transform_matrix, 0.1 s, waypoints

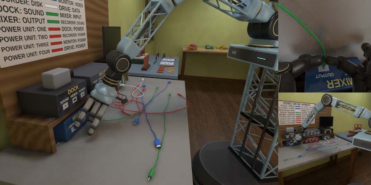R 954 196 35, 40 7 -91, 26 95 18, 4, tips 0 -16 158, 30 94 177, 0 11 161, -30 93 177. Camera 847 884 421, -12 -93 -35, -99 12 2
matrix: -0.876 0.265 0.404 0.954 0.316 0.946 0.065 0.196 -0.365 0.185 -0.913 0.035; gripper: 0.004; thumb: 0.000 -0.016 0.158; index: 0.030 0.094 0.177; middle: 0.000 0.011 0.161; ring: -0.030 0.093 0.177

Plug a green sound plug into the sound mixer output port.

matrix: -0.875 0.272 0.401 0.958 0.318 0.946 0.053 0.196 -0.365 0.174 -0.914 0.035; gripper: 0.000; thumb: 0.000 -0.006 0.151; middle: 0.000 -0.005 0.152; ring: -0.030 0.094 0.177
